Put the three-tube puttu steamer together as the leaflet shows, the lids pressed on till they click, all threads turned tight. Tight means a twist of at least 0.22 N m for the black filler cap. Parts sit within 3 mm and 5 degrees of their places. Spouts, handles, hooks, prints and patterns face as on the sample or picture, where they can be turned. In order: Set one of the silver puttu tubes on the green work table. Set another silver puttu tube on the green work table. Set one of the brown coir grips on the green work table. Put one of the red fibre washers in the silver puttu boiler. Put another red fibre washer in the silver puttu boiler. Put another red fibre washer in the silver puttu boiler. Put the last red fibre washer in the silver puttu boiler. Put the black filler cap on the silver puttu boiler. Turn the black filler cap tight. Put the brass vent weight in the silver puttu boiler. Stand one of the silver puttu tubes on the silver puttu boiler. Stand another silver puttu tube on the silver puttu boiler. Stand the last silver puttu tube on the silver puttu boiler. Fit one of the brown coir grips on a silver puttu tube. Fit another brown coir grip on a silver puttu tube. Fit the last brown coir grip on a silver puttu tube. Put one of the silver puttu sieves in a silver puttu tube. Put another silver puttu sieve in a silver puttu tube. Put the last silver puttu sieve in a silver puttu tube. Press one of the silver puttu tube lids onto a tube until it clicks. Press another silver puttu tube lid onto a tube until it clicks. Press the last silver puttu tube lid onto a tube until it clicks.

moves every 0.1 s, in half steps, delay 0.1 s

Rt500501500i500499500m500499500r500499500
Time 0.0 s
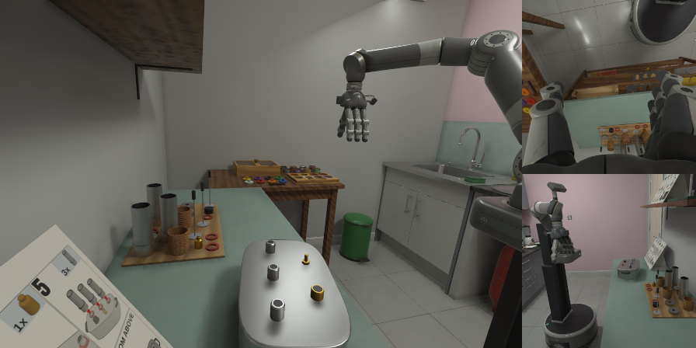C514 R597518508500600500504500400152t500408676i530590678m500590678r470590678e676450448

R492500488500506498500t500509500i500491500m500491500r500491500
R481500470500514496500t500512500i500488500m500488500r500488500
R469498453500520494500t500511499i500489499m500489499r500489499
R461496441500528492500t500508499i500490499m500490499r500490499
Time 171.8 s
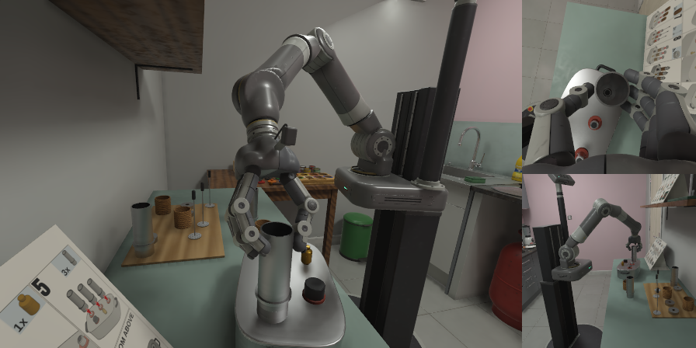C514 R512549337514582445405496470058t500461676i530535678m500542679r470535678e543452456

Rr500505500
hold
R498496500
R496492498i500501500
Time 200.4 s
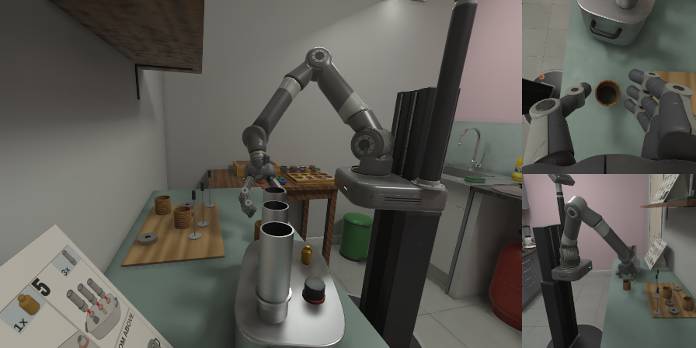C514 R509577440513579440402500478062t500457676i530541678m500542678r470541678e559450514

R500542500r500505500
R498548500m500504500
R500544500
R502538500
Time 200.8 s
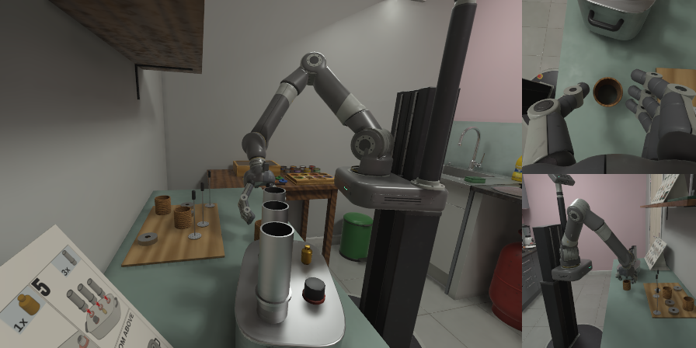C514 R509584440513579440402500478069t500453676i530545678m500545678r470545678e554455516

R500532500
R500524500
R500518500
R500510500
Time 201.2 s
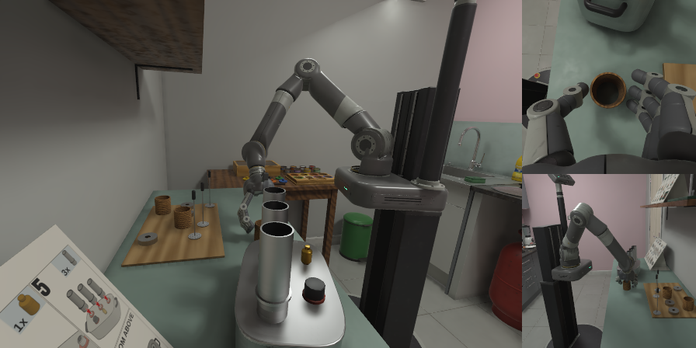C514 R509591440513579440402500478071t500452676i530546678m500546678r470546678e550460518

R500504500
hold
hold
Rt500504500i500496500m500496500r500496500
Rt500505500i500495500m500495500r500495500
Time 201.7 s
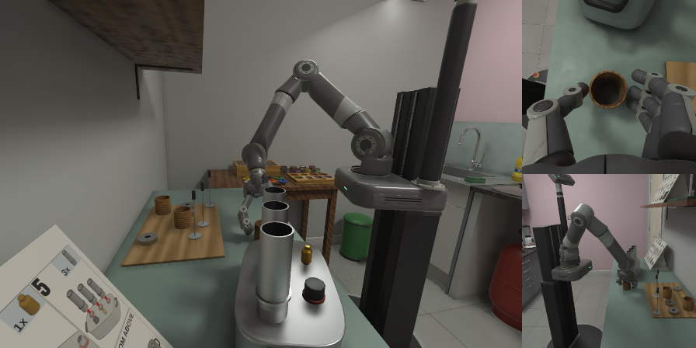C514 R509593440513579440402500478071t500452676i530546678m500546678r470546678e549461518

Rm500495500
Rt500505500i500495500m500495500r500495500
Rt500501500i500500501m500499500r500499500
Rt500510498i500495499m500495499r500495499
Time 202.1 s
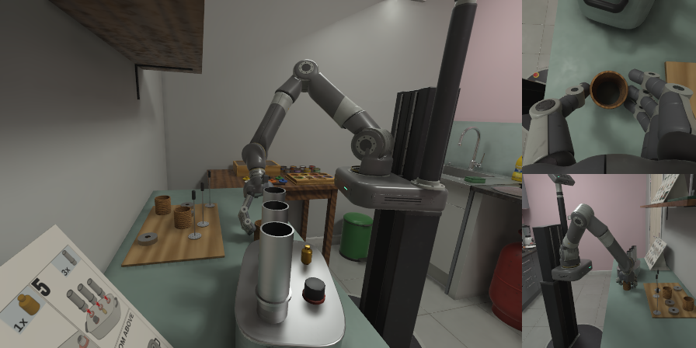C514 R509593440513579440402500478060t500457676i530540678m500540678r470540678e549461518

Rt500523495i500489498m500488498r500489498
Rt500532490i500483496m500483496r500484497
R500498500t500524493i500489498r500489498
R500488500t500520495m500483497r500491499
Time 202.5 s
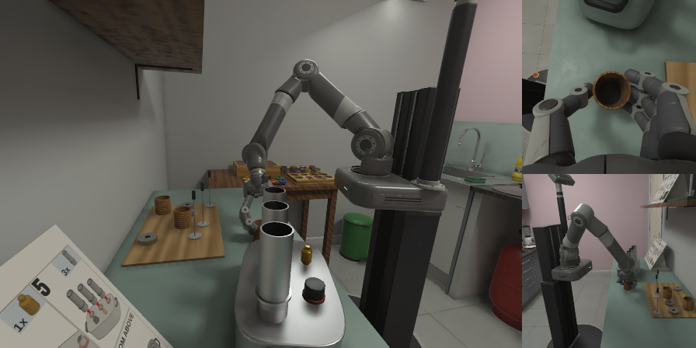C514 R509593440513579440402500478055t500464675i530534677m500542678r470534677e549461518

R500476500t500513497i500495499m500486498r500494499
R502462500t500508499i500498500m500489499r500497500
R502450500t500505500i500500501m500490499r500499500
R500446500t500503500i500501501m500492499r500500501
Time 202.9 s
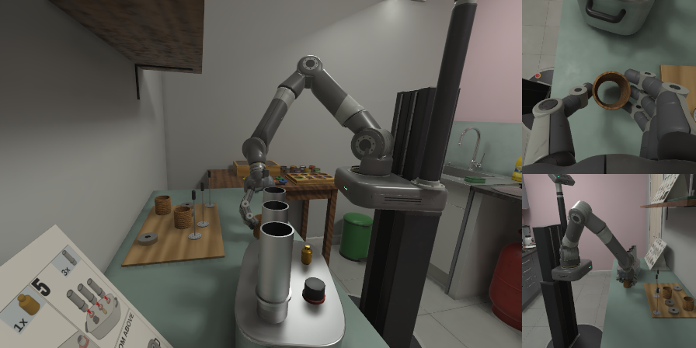C514 R509586440513579440402500478056t500463675i530534677m500542678r470534677e552457517

R498450500t500503499r500501500e531474493
R500470500t500502499i500501500m500493499r500502500
Rt500502500m500494499r500502500
Rt500501500i500501500
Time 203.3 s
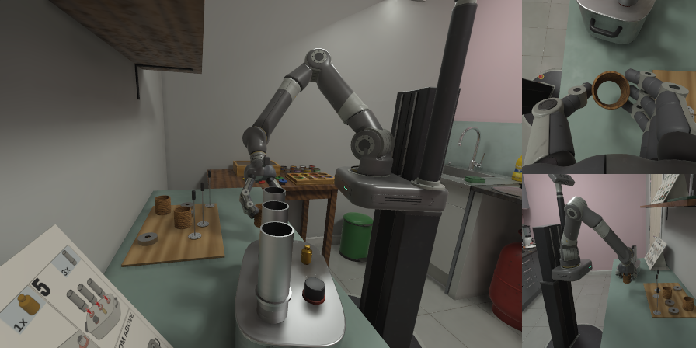C514 R509578440513579440402500479057t500461675i530535678m500541678r470535677e559451515

Ri500501500
R500496498i500501500
R501480492m500495500
R504460483
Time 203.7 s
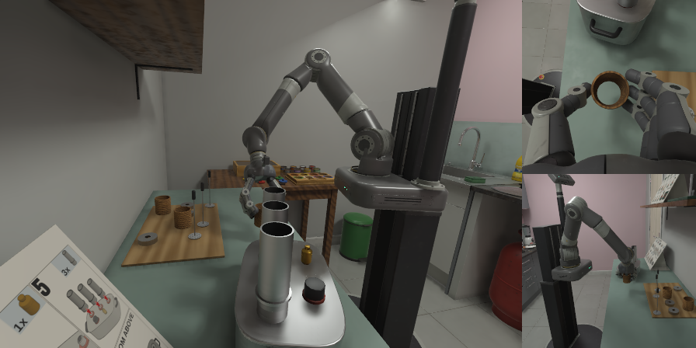C514 R509577439513579440402500478058t500460676i530536678m500541678r470536678e559451515

R507444473
R507432467
R502422460
R497414452498500498500
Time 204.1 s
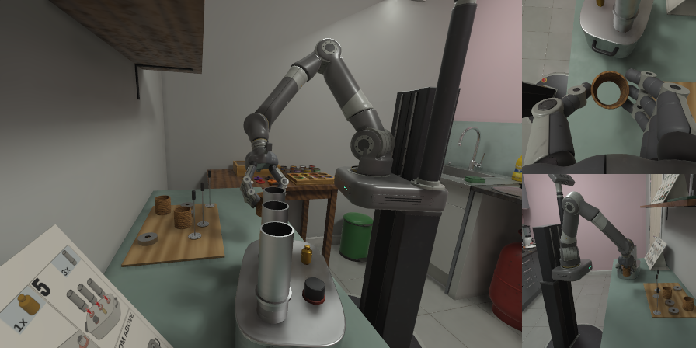C514 R510564433513579440402500479058t500460676i530536678m500541679r470536678e566444509

R491414449496500498500
R489416447
R486416443496500498500
R486418439
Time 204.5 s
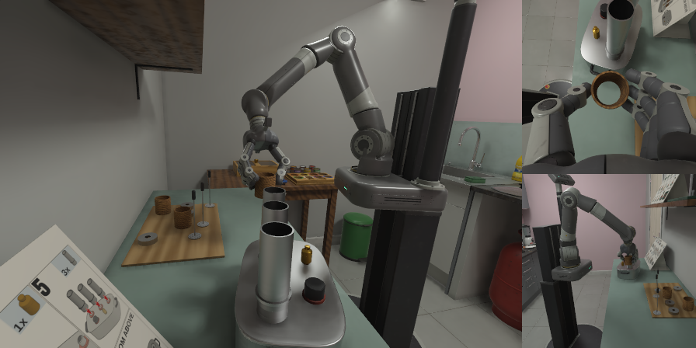C514 R508544421513578439402500479058t500460676i530536678m500541679r470536678e574436498

R487424435496500498500
R491428431494500501500
R496434424494498501500
R502444419
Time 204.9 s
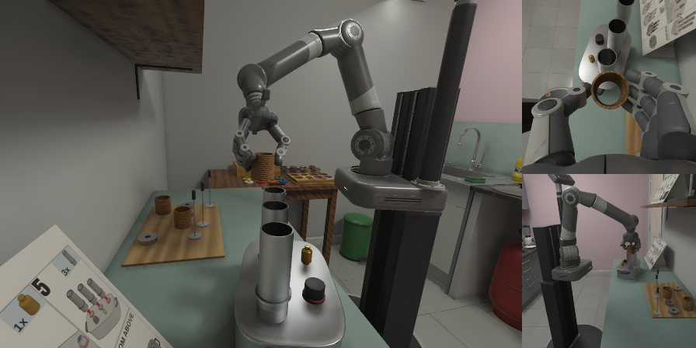C514 R506527406513577437402499478058t500460676i530536678m500541679r470536678e577433490

R505458411496500498500e488500483
R511472406e480504484
R514486404496502500500e476506480
R518498404494502501500
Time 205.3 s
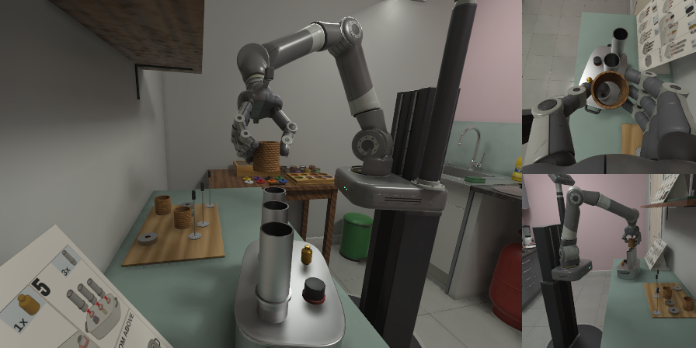C514 R508519386514575436402500478058t500460676i530536678m500541679r470536678e574433485

R517510412
R514520422
R510528439
R506530457
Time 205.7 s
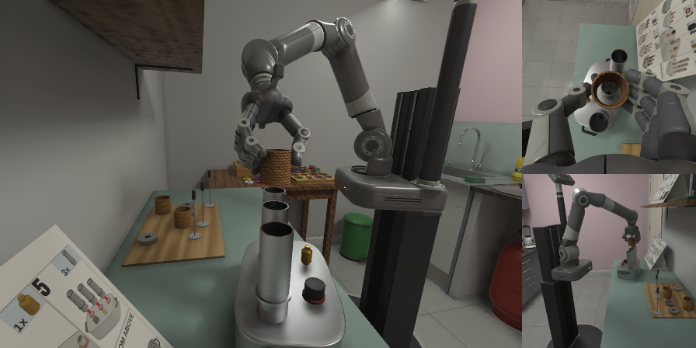C514 R512522367515574434402500478058t500460676i530536678m500541679r470536678e567436480

R502520478
hold
hold
hold
